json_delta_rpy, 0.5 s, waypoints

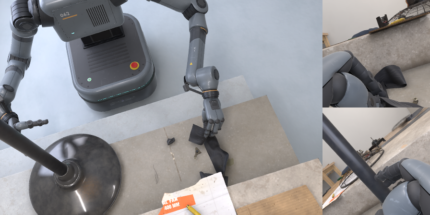R 542 -269 221, 35 92 -18, 94 -34 9, 96, tips 17 -13 122, 29 106 124, 6 107 125, -18 107 121. L 669 319 74, 49 -34 -81, -87 -13 -47, 0, tips 17 -39 124, 24 -51 125, 6 -47 124, -14 -43 56. Camera 1102 163 1302, -44 1 -90, 27 95 -12

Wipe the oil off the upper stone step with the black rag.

{"right": {"position": {"x": -0.1, "y": 0.0, "z": 0.0}}, "left": {"position": {"x": -76.5, "y": 3.1, "z": -33.7}, "rotation": {"roll": 1.3, "pitch": 3.4, "yaw": -2.6}, "thumb": {"thumb_x": 2.5, "thumb_y": -22.5, "thumb_z": -9.0}, "index": {"index_x": -1.0, "index_y": 14.0, "index_z": -6.0}, "middle": {"middle_x": 0.0, "middle_y": 8.5, "middle_z": -5.0}, "ring": {"ring_x": 0.2, "ring_y": 0.5, "ring_z": 0.2}}}
